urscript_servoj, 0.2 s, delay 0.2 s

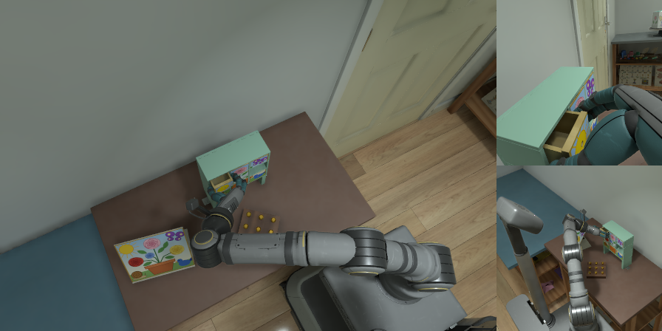R joints -62 45 -2 61 123 -93 -4, 470 347 215, 79 1 -61, 1 -100 0, 55, tips 12 6 105, 20 73 105, 5 73 105. Torso joints 493. Base. Camera 144 461 1098, 35 -20 -91, -46 -89 2
servoj([-1.0775, 0.7848, -0.0345, 1.0710, 2.1516, -1.6221, -0.0761])
rq_move(82)
set_thumb([0.012, 0.006, 0.105])
set_index([0.020, 0.073, 0.105])
set_middle([0.005, 0.073, 0.105])
set_torso([0.493])
set_base([0.000, 0.000, 0.0000])

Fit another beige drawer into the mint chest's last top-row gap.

servoj([-1.1018, 0.7718, -0.0534, 1.0939, 2.1674, -1.6224, -0.0648])
rq_move(58)
set_thumb([0.012, 0.002, 0.105])
set_index([0.020, 0.077, 0.105])
set_middle([0.005, 0.077, 0.105])
